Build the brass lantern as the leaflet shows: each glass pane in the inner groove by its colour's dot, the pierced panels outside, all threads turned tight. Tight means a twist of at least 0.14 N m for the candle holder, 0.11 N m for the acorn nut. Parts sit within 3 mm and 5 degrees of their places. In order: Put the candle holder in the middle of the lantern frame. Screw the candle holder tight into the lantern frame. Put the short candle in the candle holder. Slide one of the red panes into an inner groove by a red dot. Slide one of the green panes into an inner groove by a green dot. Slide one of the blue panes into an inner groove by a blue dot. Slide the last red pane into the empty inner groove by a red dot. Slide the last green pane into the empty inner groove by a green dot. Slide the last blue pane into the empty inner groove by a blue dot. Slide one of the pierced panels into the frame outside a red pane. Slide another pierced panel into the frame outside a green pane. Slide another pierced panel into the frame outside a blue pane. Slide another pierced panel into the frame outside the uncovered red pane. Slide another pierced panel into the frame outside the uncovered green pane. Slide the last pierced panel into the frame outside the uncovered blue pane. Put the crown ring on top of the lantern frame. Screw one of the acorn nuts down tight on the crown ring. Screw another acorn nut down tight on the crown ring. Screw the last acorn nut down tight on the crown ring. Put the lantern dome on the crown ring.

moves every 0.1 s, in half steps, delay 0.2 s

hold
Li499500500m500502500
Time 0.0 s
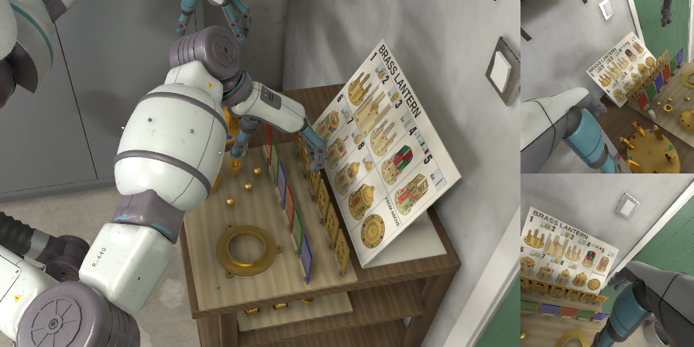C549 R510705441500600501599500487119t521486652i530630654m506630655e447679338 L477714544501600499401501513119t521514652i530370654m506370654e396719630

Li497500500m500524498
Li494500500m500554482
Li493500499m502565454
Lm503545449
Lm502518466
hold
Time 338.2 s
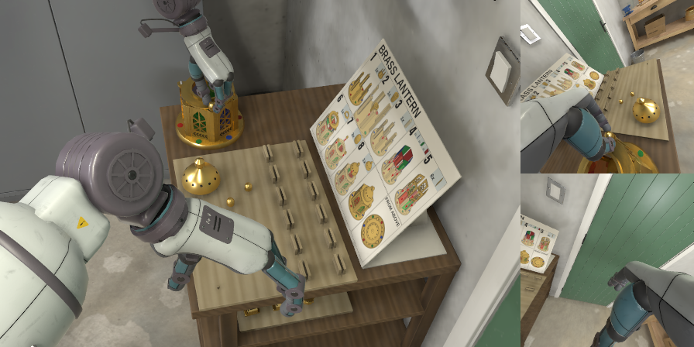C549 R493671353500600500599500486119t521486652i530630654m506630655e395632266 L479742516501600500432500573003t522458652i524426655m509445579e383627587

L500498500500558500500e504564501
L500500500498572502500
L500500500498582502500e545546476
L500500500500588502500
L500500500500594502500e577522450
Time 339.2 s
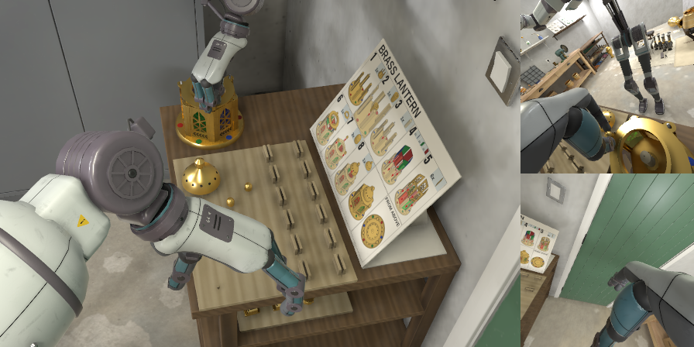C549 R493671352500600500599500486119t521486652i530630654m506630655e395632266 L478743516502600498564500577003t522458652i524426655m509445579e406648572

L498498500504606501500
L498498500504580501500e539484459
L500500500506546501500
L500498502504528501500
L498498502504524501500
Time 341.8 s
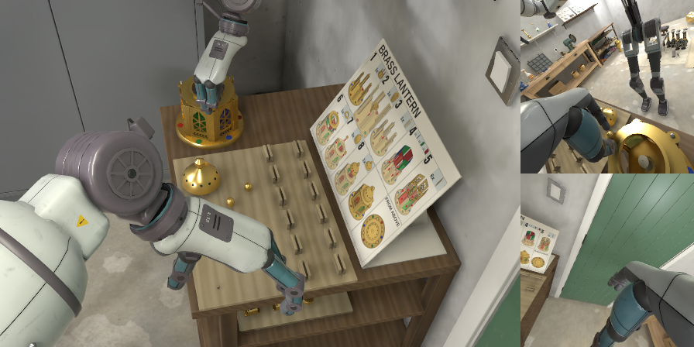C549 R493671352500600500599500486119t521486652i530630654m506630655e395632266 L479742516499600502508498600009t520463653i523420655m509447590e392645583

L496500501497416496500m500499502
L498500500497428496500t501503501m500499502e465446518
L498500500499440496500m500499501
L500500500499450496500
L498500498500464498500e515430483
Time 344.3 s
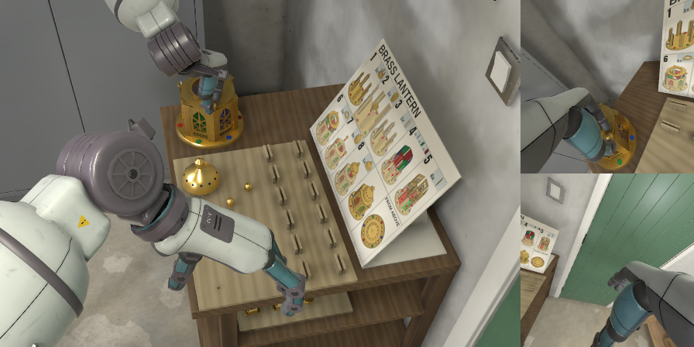C549 R494671352500600500599500486119t521486652i530630654m506630655e395632266 L478742516502600499484499401011t522464653i523420655m509446593e404650573

L498504500501484504500
L500502498500496502500
hold
hold
Lt500497500i500502500
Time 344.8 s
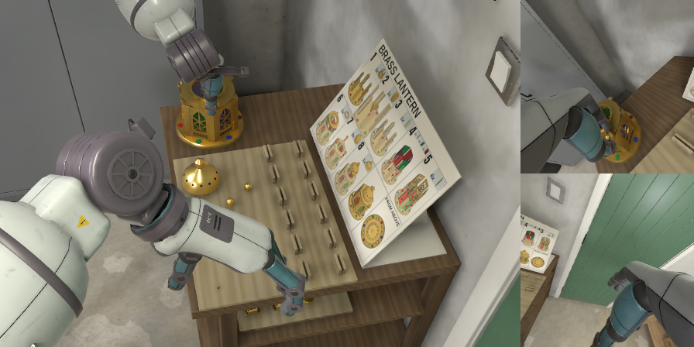C549 R493671352500600500599500486119t521486652i530630654m506630655e395632266 L478743516501600500500500400010t522464653i523421655m509446593e407653570

L498502500500504500500t500494500i500505500
L498502500500508500500
L498500500500514500500t500499500i500501500
L500500502498526502500t500496498i501503498m500500499
L500500502498538500500t500490497i501509497m500500496e483478519
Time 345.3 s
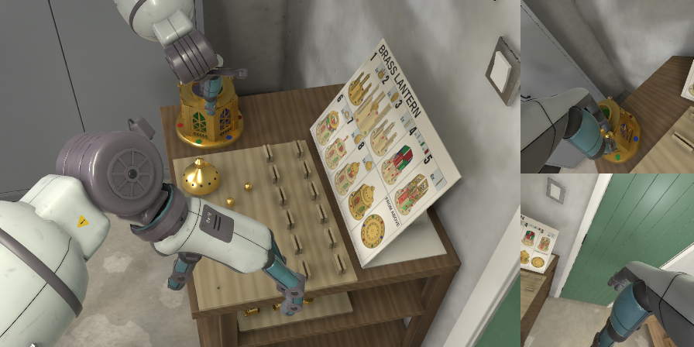C549 R493671352500600500599500486119t521486652i530630654m506630655e395632266 L478743516500600500494500400005t522460654i524424655m509446593e406653571

L500498502500554500500t501486496i502512496
L500498500500568500500m500500496e456470538
L500498502498586498500i502511497m500500496e435466548
L498498502498602498500m500500496
L498500502498606498500t502487496m500500496e413466558
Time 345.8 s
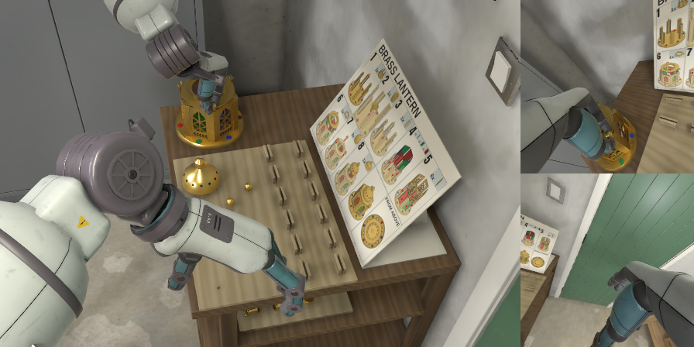C549 R494671352500600500599500486119t521486652i530630654m506630655e395632266 L478743516499600500441500420003t521459653i524426654m509446587e397645579

L500500502496606499500m500500496
L500498500496602501500e428464539
L500498500496598499500m500500496e449454523
L500500500496588499500
L498500500494576501500e508426490
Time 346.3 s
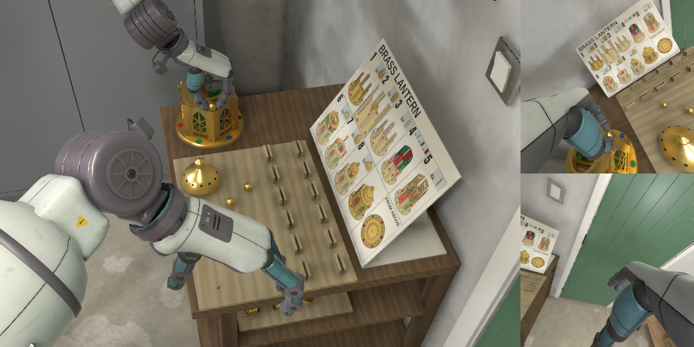C549 R493671352500600500599500486119t521486652i530630654m506630655e395632266 L478743516499600501400499495002t522458653i524425655m509445582e379635590

L500500500496554501500i502513496m500499499
L502498500496532501500
L500498498498520500500
L500498500498518500500t502492498i501509497
L498498500498518502500t502494499i500507498e535446467
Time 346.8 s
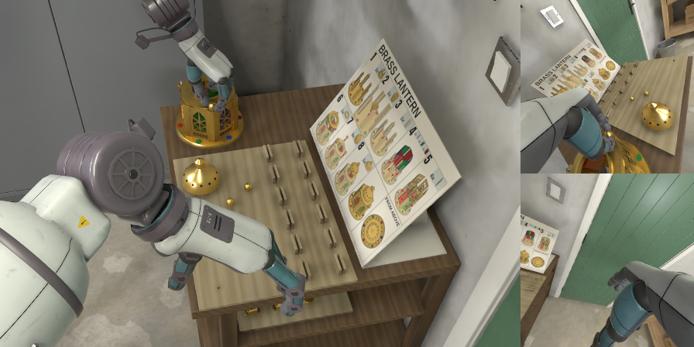C549 R494671352500600500599500486119t521486652i530630654m506630655e395632266 L478743516501600500412501547003t521458653i524425655m509445579e384620586

L500498500500516502500t502495499i501507498e528460473
L500500500500516500500t501496499i501506498e514486487
L500500498500520500500t501496499e490526512
L499502494500528502500
L497500496498532500500
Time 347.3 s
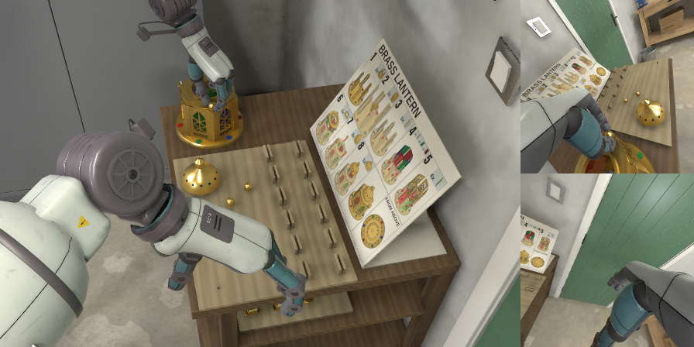C549 R494671352500600500599500486119t521486652i530630654m506630655e395632266 L479743516501600500420501560004t522459653i524425654m509444579e388614582

L498502498498534500500t501492498
L500500500500540500500t502491498i501506499
L500500498498552500500t501490497i501508498e495570507
L502500498498564500500t501489497i502510497
L502502498498576500500t501487496i502511496
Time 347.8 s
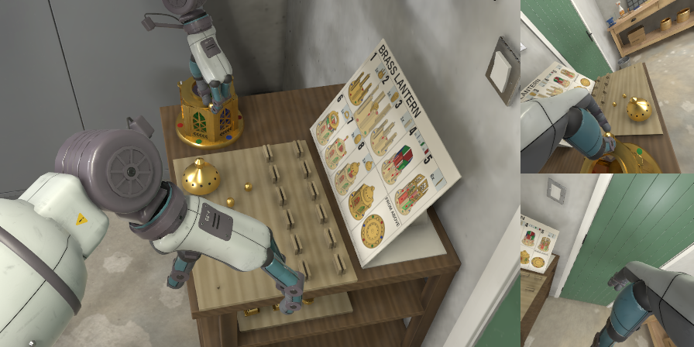C549 R493671352500600500599500486119t521486652i530630654m506630655e395632266 L478742516500600500450500586003t523459653i524426654m509444579e381636589

L502502498498584500500e555540468
L502502498500592502500t500487496i501509497
L503500495500598502500e586518444
L503502495500602502500
L503500495502606502500t499487496e591502431
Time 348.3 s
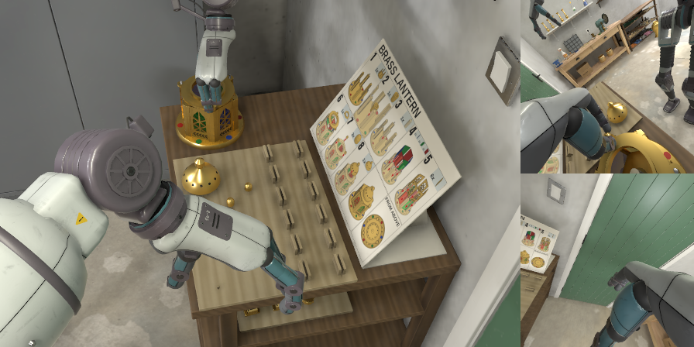C549 R493671353500600500599500486119t521486652i530630654m506630655e395632266 L478743516501600499519501598002t524459653i524428653m509444579e395647581

L501500496504608501500e587492428
L501502494504608501500e577488430
L501500494504608501500e568484433
L499500494504598501500
L499500494504568501500t496487496e534480464
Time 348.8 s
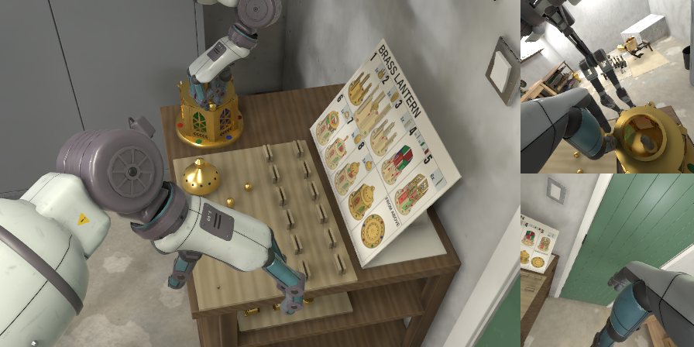C549 R493671353500600500599500486119t521486652i530630654m506630655e395632266 L478743516500600497593501537003t526459653i524428653m509444579e414646565

L499502494504538501500e526474473
L499502494504526499500
L499500494504522499500
Lt494487496
hold
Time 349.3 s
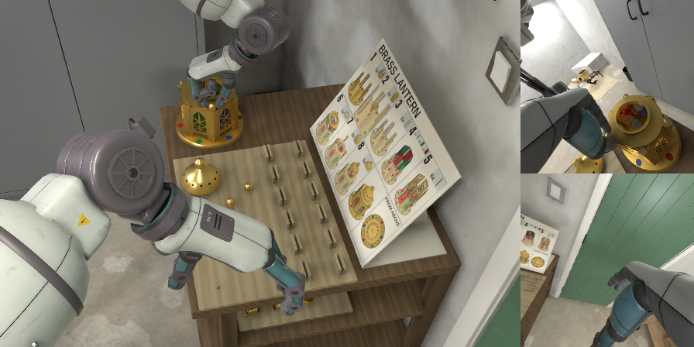C549 R493671353500600500599500486119t521486652i530630654m506630655e395632266 L478743516499600499599500487002t526459653i524428653m509444579e420642559

hold
L497502494
Lt497491497i501505498
L499500496500498498500t499498500i500501500
L500500498500494498500t501500500i500499500
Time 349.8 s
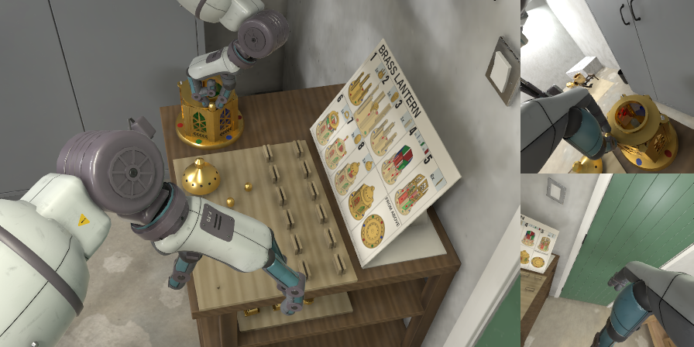C549 R493671353500600500599500486119t521486652i530630654m506630655e395632266 L478743516499600500599501486003t525460653i525428653m509444579e420642559

L500498498502486498500t500501500
L502496500502474498500i500499500e495498505
L502498502502458500500t499500500
L502500502500440500500t499502500i499498500e479510522
L500504502500418500500i499498500
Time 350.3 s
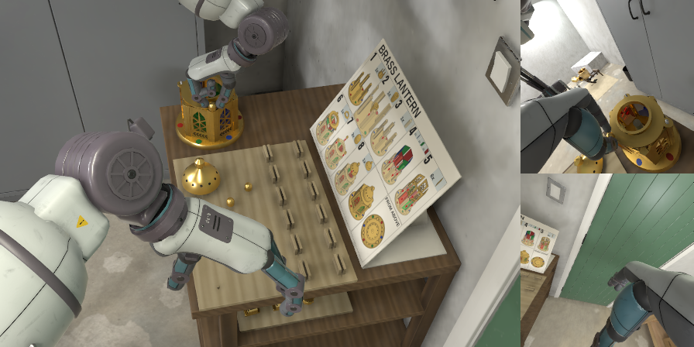C549 R493671352500600500599500486119t521486652i530630654m506630655e395632266 L478742515500600500600500507006t526461654i524426654m509444579e418642561

L503500504500400498500i500499500e449512554
L501500504500392498500t499501499i500498500m500501505
L499498504498392498500t498501500i500497501m500500505e423502568
L498498502498392498500m500500505
L500498502500394498500t498500500i499498501m500499505e412488566
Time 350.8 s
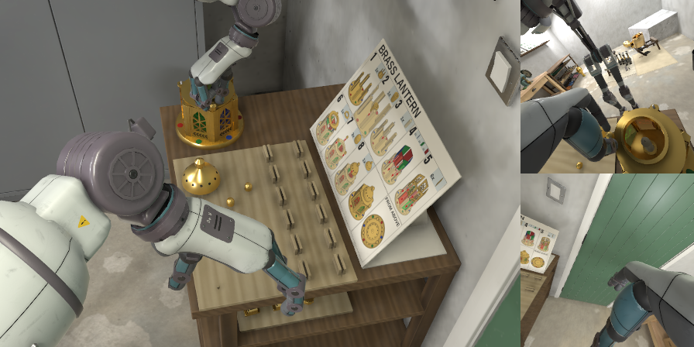C549 R494671352500600500599500486119t521486652i530630654m506630655e395632266 L478742516500600501564499577009t525464653i524424654m509445582e404645574

L500500502497398496500t498500500m500499504e415480558
L501500504497404496500m500500503
L499500504497410496500m500500502e436462538
L496502503499420496500m500500502
L498500500499432496500m500500502
